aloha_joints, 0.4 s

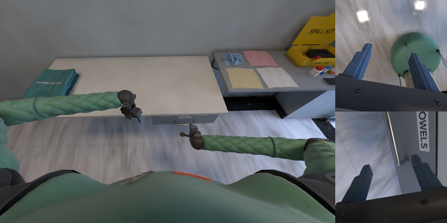R joints 31 51 -90 123 -14 -71 3, 517 -171 755, 70 2 -71, 71 2 70, 64. L joints 57 57 -88 128 60 -81 54, 521 209 901, 0 -1 -100, -34 -94 1, 60. Torso joints 834. Base. Head 0 56. Camera 132 1 1580, 55 0 -83, 0 -100 0
[0.992, 0.987, -1.535, 2.241, 1.041, -1.415, 0.944, 0.55, 0.546, 0.888, -1.563, 2.141, -0.250, -1.238, 0.049, 0.58, 0.834, 0.000, 0.000, 0.000, -0.001, 0.978]

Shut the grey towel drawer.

[0.992, 0.986, -1.535, 2.239, 1.041, -1.414, 0.943, 0.55, 0.524, 1.036, -1.566, 2.278, -0.277, -1.229, 0.062, 0.71, 0.834, 0.000, 0.000, 0.000, 0.000, 0.978]
